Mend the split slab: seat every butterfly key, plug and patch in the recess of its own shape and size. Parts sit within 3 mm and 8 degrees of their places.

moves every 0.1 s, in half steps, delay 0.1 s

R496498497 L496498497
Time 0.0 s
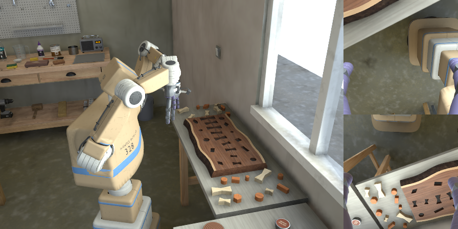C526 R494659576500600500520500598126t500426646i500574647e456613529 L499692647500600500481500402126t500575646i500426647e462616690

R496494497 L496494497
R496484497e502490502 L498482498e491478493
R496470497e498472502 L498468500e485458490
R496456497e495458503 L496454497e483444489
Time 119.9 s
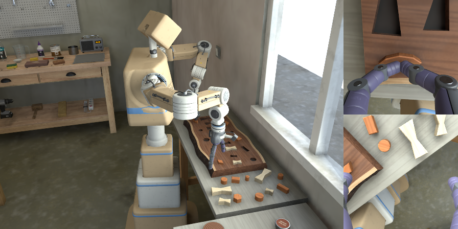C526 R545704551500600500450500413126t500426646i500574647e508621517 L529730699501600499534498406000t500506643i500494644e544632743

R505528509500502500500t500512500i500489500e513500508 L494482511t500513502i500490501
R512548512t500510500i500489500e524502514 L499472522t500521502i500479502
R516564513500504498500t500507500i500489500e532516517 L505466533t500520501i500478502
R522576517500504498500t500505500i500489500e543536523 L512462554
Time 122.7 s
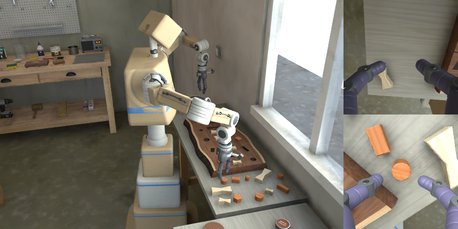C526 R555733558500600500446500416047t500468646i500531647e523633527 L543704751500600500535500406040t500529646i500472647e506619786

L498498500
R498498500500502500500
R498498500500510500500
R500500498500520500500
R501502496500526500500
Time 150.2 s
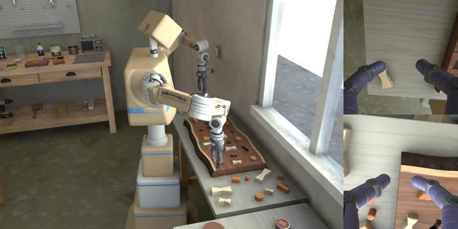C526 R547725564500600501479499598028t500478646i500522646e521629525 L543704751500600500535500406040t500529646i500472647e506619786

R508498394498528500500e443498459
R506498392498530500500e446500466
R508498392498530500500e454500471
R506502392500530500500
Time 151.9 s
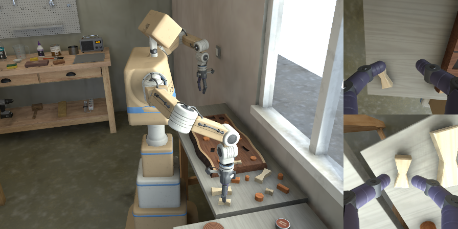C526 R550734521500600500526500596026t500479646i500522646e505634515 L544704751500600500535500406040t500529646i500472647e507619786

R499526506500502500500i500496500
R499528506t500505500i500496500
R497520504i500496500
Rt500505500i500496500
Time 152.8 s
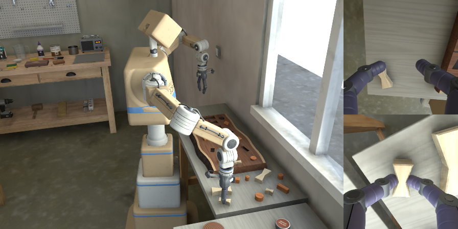C526 R550739521500600500527500596008t500489646i500514646e507636516 L543704751500600500535500406040t500529646i500472647e507619786

R498478500t500535474i500451459
R499456504500498500500
R502432516500490500500t500533476
R503420535500482500500
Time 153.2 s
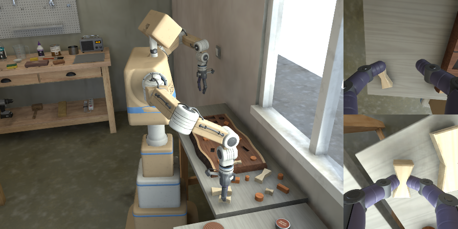C526 R550735521500600500527500596005t500492644i500513645e506635515 L544704751500600500535500406040t500529646i500472647e507619786

R508434566500478500500
R515462591500478502500
R518482608500478502500e560486533
R518492614500480502500e567488538
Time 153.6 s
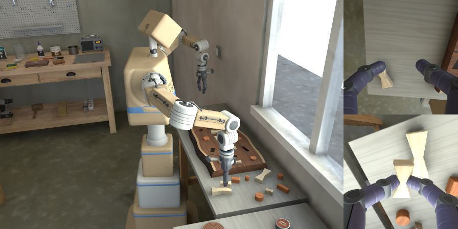C526 R553723536500600500511500599005t500492644i500513645e511630518 L543704751500600500535500406040t500529646i500472647e507619786

R516496613500480500500e568492544
R516498612502480500500e571496555
R516500612502480500500e572500563
R518498610502482500500e569502569
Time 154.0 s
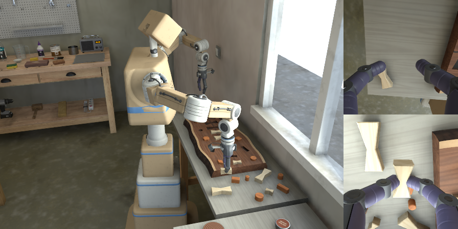C526 R557723559500600500497500600005t500492644i500513645e525629528 L544705751500600500535500406040t500529646i500472647e506619786

R518496612500482500500e568500575
R518496612500480500500e565498582
R518498612502480498500
R518498610502480498500
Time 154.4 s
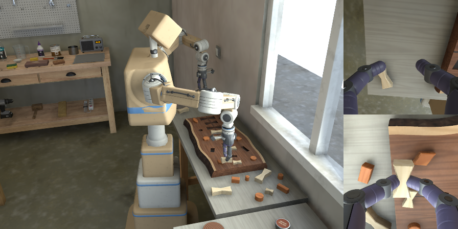C526 R561723582500600499483501599005t500492644i500513645e538628544 L544704752500600500535500406040t500529646i500472647e506619786

R516498610502480500500
R518496612500480500500
R518498612500480500500
R516498610502480498500
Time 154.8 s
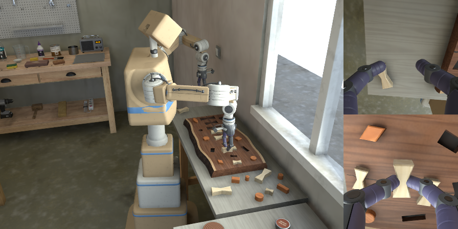C526 R565723605500600499470501595005t500492644i500513645e546630565 L544705752500600500535500406040t500529646i500472647e506619786

R514500595502484498500e515500593
R511502578500486498500
R510502558500488498500
R506502541502490500500
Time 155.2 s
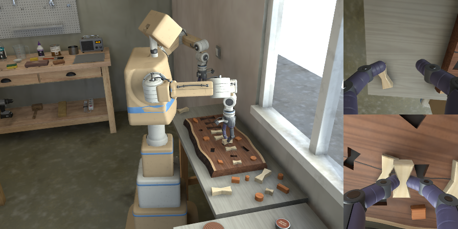C526 R569723624500600499459500591005t500492644i500513645e548630582 L544705752500600500535500406040t500529646i500472647e506619786

R503500521
R499498506
R496496497500500498500
hold
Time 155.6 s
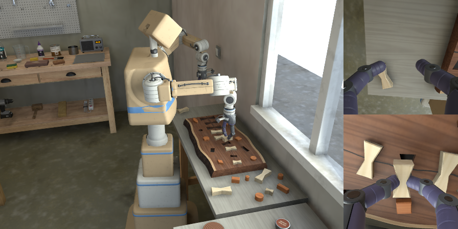C526 R570724629499600500456500590005t500492644i500513645e548631585 L544705752500600500535500406040t500529646i500472647e506619786

hold
R495512503506500503500
R493526509510500503500
R493530507508500503500t500532478i500451459
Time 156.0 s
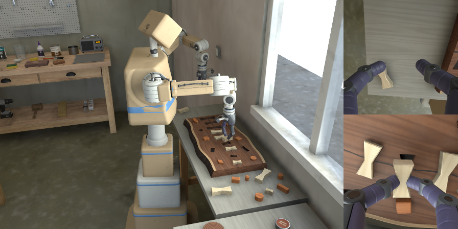C526 R569725629499600502456497590005t500492644i500513645e548633584 L543705752500600500535500406040t500529646i500472647e506619786

R496522501
R496516499
R496516499
R494522497
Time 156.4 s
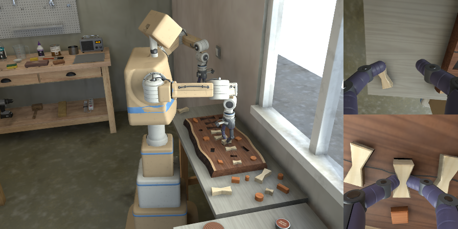C526 R569730630498600504456495589005t500492644i500513645e548636585 L544705752500600500535500406040t500529646i500472647e506619786

R495528495
R495526495
Rt500532477i500451461
hold
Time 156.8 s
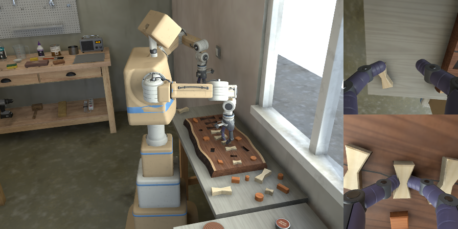C526 R568732630498600505456495590005t500492644i500513645e548637585 L543705752500600500535500406040t500529646i500472647e507619785

hold
R496508497t500525484i500459474
R498500498t500509496i500484494
R498500498t500499500i500500501
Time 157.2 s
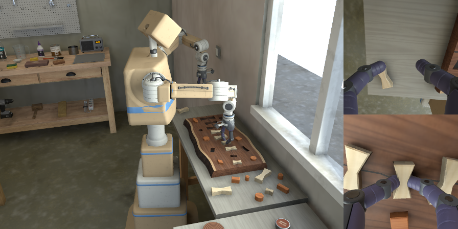C526 R568732630498600505456495589006t500492643i500514645e548637585 L544705752500600500535500406040t500529646i500472647e507619785

R498496498t500499500i500501500
R496480499494500497500t500499500
R493462503491500495500
R493466503
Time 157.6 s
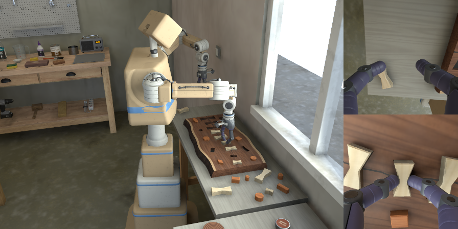C526 R568729631500600501456499590009t500490644i500516646e548635586 L544705752500600500535500406040t500529646i500472647e506619786

Rt500498501i500499500
Rt500496501
Rt500495502i500501501
R496498497500492500500t500502502i500497501
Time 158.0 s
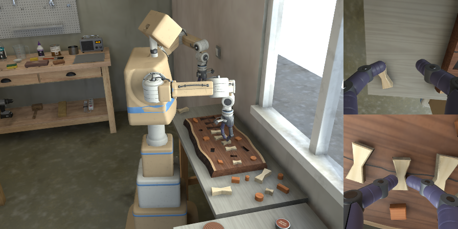C526 R568727631500600500456500590012t500486645i500515646e548634587 L544705752500600500535500406040t500529646i500472647e506619786

R496496499500456500500t500502501
R496496499500416500500t500504500i500495500
R498498498500394500500t500505500i500495500e497470518
R498498498500388500500t500505500i500495500
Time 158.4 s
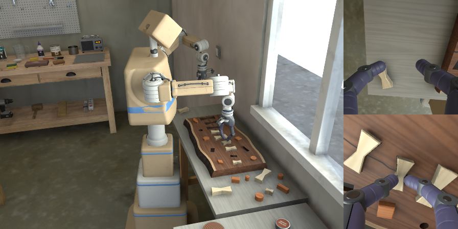C526 R568727631500600500419500558004t500490646i500511647e548630588 L544705752500600500535500406040t500529646i500472647e506619786

R498496498500390500500t500505500i500495500
R496496497500388500500i500495500
R496498497500390500500t500503499i500495498
R498500498500398498500t500507497i500490495
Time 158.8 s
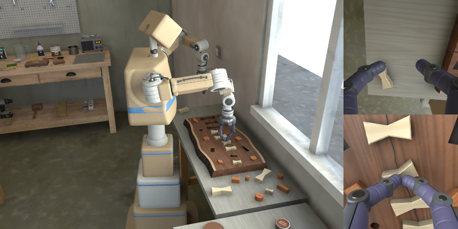C526 R568727631500600500401500485000t500494646i500508647e547625591 L544705752500600500535500406040t500529646i500472647e506619786

R496512497500432500500t500505498i500494497e501510504
R495526495500470500500
R495530495
R491534495t500507498i500488496
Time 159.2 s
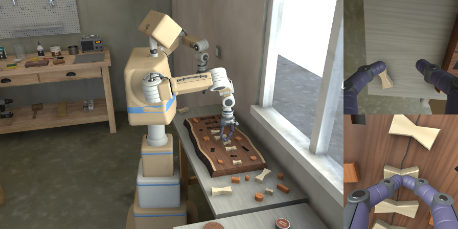C526 R568729631501600500411501455000t500495645i500507646e547626592 L543704752500600500535500406040t500529646i500472647e507619786

R491532495t500511495i500484493
Ri500483493
hold
hold
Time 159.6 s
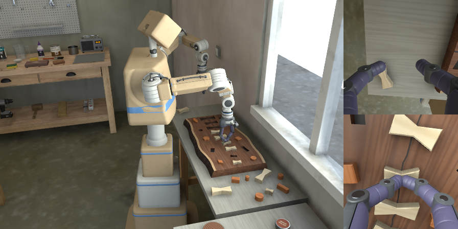C526 R568730631501600500410501455000t500496644i500507645e547627591 L543705752500600500535500406040t500529646i500472647e507619785

R491504495
R491482491500500502500t500502499i500492497
R493476479500494502500t500489501i500508500
R496478461500488500500t500479501i500518501
R495484437500480500500t500480501i500519501
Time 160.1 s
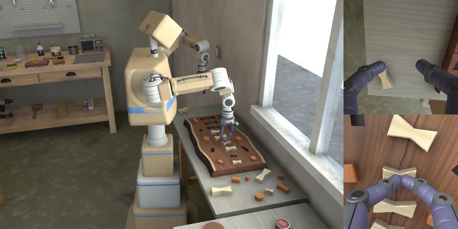C526 R568727628500600500412500453002t500490646i500509645e547623587 L544705752500600500535500406040t500529646i500472647e506619786

R498488417500474500500e500490429
R500490403500468500500i500507500e496492417
R501496395500466500500e493502414
R501498395500468500500e487504413
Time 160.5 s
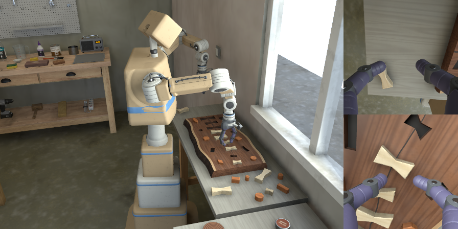C526 R568725612500600500423500436036t500473646i500526647e546621571 L544705752500600500535500406040t500529646i500472647e506619786

R500498393500468500500e481512410
R500498393500468500500e475510411
R500498393500466500500e471510421
R499498395498468500500e470510431
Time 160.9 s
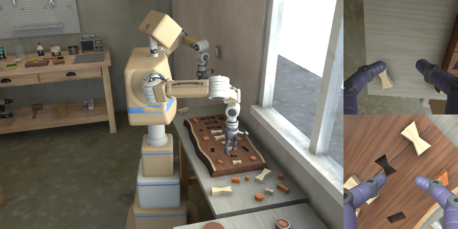C526 R568725590500600501439501421037t500473646i500527647e541623552 L544704752500600500535500406040t500529646i500472647e506619786

R499498395498468500500e464514428
R501504395500466500500e463516434
R500512405500466500500e469522451
R499522425500468500500e477524464
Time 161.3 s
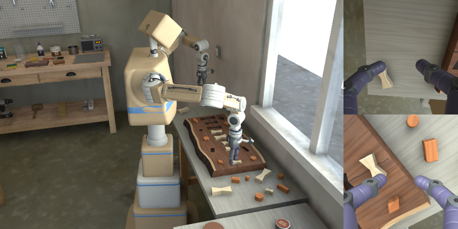C526 R569725571500600500456500410037t500473646i500527647e535625541 L543705752500600500535500406040t500529646i500472647e506619786

R498532447498472500500
R499532467498478500500
R499526482498486500500
R499514492500492500500
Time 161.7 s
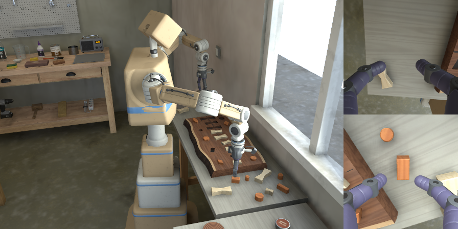C526 R569732559500600500476500403037t500473646i500527647e532630535 L544704751500600500535500406040t500529646i500472647e506619786

hold
hold
hold
hold
hold
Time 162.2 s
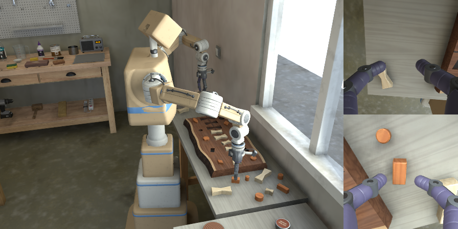C526 R569734558500600500478500402037t500473646i500527647e532630536 L544704751500600500535500406040t500529646i500472647e506619786

R497498504
hold
hold
hold
R498512500t500506500i500495500
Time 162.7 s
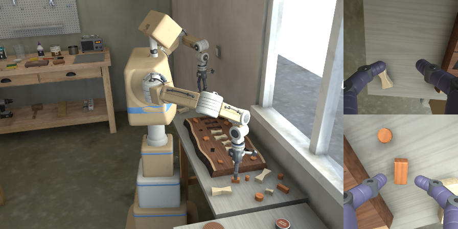C526 R569734559500600500478500402037t500473646i500527647e532630536 L544704751500600500535500406040t500529646i500472647e506619786

R498528500
R498530498t500506500i500495500
R498520498t500506500i500495500
R498508498500500498500t500506500i500495500
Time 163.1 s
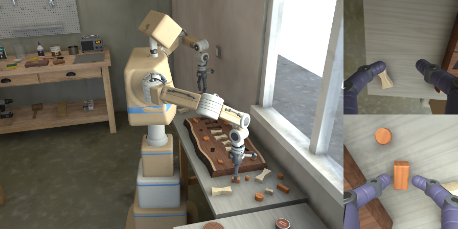C526 R569739559499600500478500402026t500479646i500522647e533634537 L544705751500600500535500406040t500529646i500472647e506619786

R498502500t500506500i500495500
Rt500506500i500495500
Rt500508497i500489496
Rt500522488i500468483
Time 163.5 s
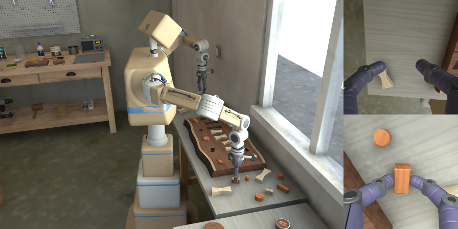C526 R569739559500600500479500402017t500485647i500519647e533634537 L543704752500600500535500406040t500529646i500472647e506619786

R496496499t500534478i500452466
R496478499t500536475i500449460
R498460500500504500500t500536476
R497450504500516500500t500535476i500448460
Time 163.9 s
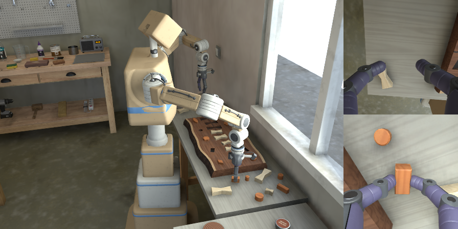C526 R569736559500600500478500403014t500488645i500518646e532632536 L544704751500600500535500406040t500529646i500472647e506619786

R497448508500528500500
R494450513500536500500
R489458521500538500500
R487464530500540500500
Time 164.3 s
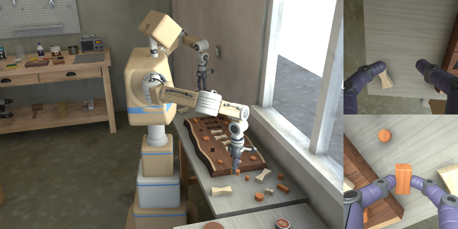C526 R568727561501600500456500410014t500488645i500518646e530628534 L544704751500600500535500406040t500529646i500472647e506619786

R484472538500538502500
R483482546500538502500
R480490554500540500500
R479496558500540500500
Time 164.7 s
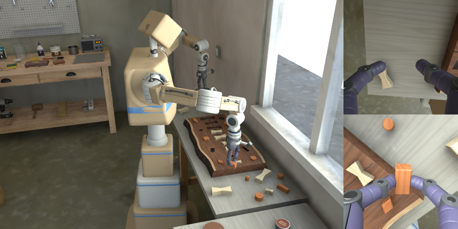C526 R565723570500600500433500425014t500488645i500518646e532627537 L544705752500600500535500406040t500529646i500472647e506619786

R477496561502540500500
R477498561502538502500
R479498562500538500500
R477498561500540500500
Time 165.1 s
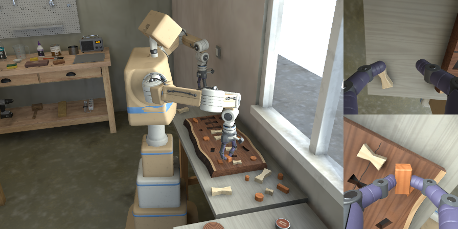C526 R561723583500600500416500446014t500488645i500518646e537628543 L544705752500600500535500406040t500529646i500472647e506619786

R477498561500540500500
R477498561502540500500
R477498561502540500500e521498550
R477498559502538500500e521488552
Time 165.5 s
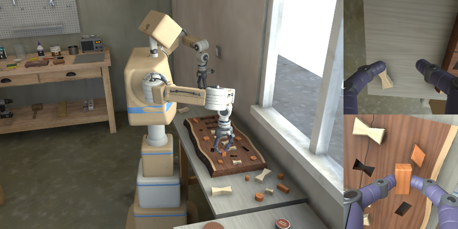C526 R557723596500600500404500472014t500488645i500518646e541630551 L544705752500600500535500406040t500529646i500472647e506619786

R477498559500538500500 Le505498497
R477500557500540500500
R479498558500540500500
R481504548502534500500
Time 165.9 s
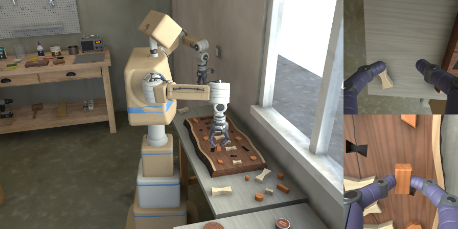C526 R553723608500600500400500499013t500488645i500518646e545629562 L543705752500600500535500406040t500529646i500472647e506619786

R484502540502530500500
R487500530500522500500t500534478i500448459e507496537
R491500521500516500500e506486529
R494498511e502494516
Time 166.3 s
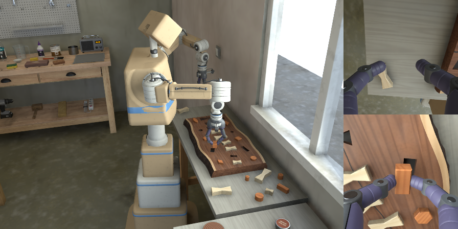C526 R551724616500600500401500516014t500488645i500518646e547629569 L544705752500600500535500406040t500529646i500472647e506619786

Re502498502
hold
hold
R489516492501500504500
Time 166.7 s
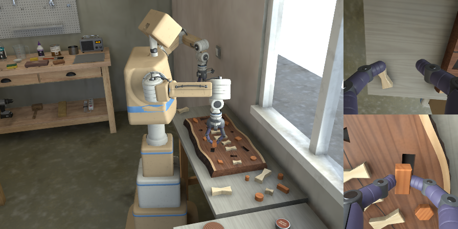C526 R550724616500600500401500517014t500488645i500518646e547629569 L544705752500600500535500406040t500529646i500472647e507618786

R483524491503500508500
R485528492
R491524495
R496518497
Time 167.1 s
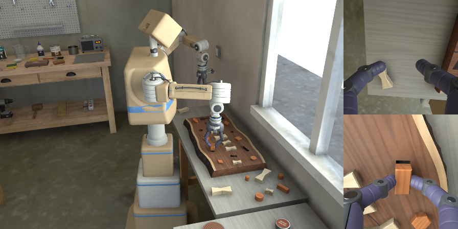C526 R548729615496600501401496517014t500488645i500518646e547633568 L544705752500600500535500406040t500529646i500472647e507618786

R496516497
R496520497500500500500
R495528495
R494524497
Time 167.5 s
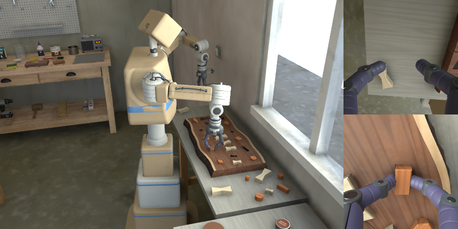C526 R548732615496600501401496517013t500488645i500518646e547635568 L543705752500600500535500406040t500529646i500472647e507618786

R494518497t500535476i500449461
R494518497
hold
R494516497t500527484i500457474
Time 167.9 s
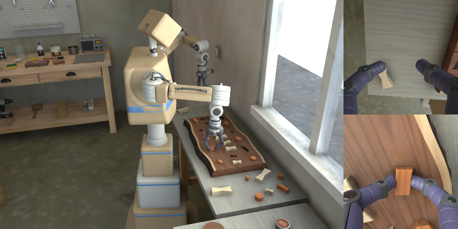C526 R548733615496600501401496517013t500489644i500518646e547635568 L543705752500600500535500406040t500529646i500472647e507618785

R496508497t500509496i500483494
R496502497t500499500i500500501
R498500498t500497500i500502500
R496496497
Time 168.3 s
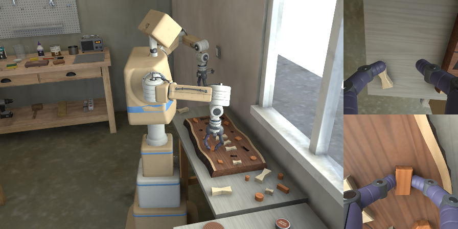C526 R548732615496600501401496517018t500486644i500520646e547635568 L544705752500600500535500406040t500529646i500472647e507618785

R494480497499500496500t500498500
R490464499497500492500
R492468499497500492500
Rt500497501
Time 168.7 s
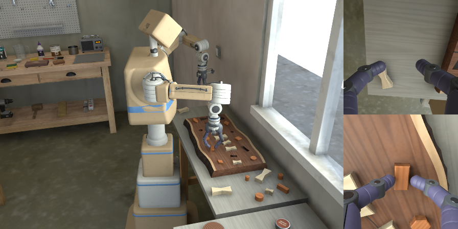C526 R547728615500600500401500517020t500484644i500521646e547632568 L543705752500600500535500406040t500529646i500472647e507618786

Rt500496502i500500501
Rt500496502
Rt500497501
hold
R496498497
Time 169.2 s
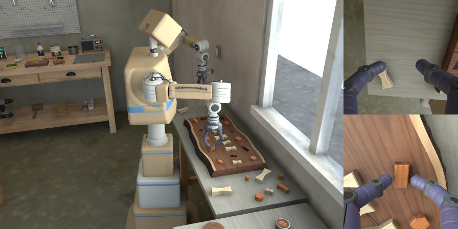C526 R547728615500600500401500517025t500479646i500521647e547632568 L544705752500600500535500406040t500529646i500472647e507618786

Rt500499500
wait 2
R498498498500456500500t500505500i500494500
R498498498500412500500
R496498497500390500500t500505500i500494500
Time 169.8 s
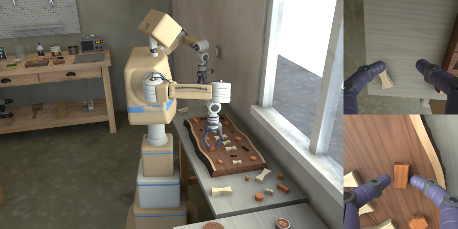C526 R547728615500600500400500498021t500481646i500519647e547631569 L544705752500600500535500406040t500529646i500472647e507618786

R496498497500388500500t500505500i500494500e501482508
R496498497500390500500t500505500i500494500
R498498498500388500500t500505500i500494500
R498496498500390500500t500505500i500494500
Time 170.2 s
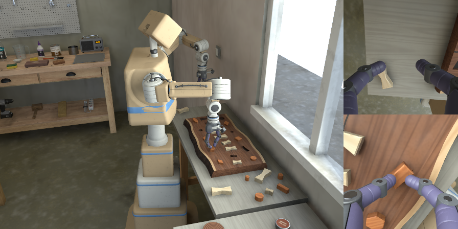C526 R547728614500600499431500428008t500487646i500512647e547628570 L543705752500600500535500406040t500529646i500472647e506619786

R498500498500398500500t500505500i500494500e500482512
R497512495500432500500t500505500i500495499
R496524497500472500500t500501500i500497499
R493532495t500504498i500492496
